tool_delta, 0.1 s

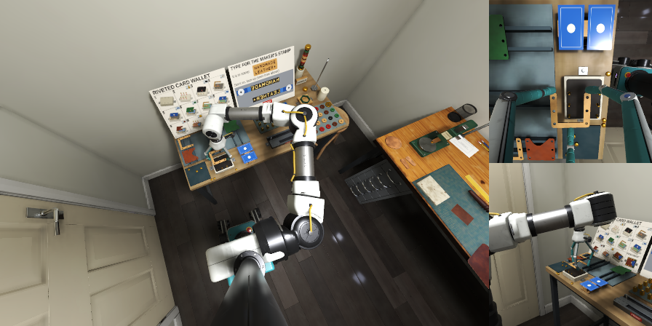R -133 907 399, 0 100 1, -12 1 -99, 88, tips 0 -41 199, 36 21 199, -60 35 200. Camera 968, 0 93 36, 100 0 0

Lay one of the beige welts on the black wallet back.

R514526507499501500497t500500500i499501500m503498500
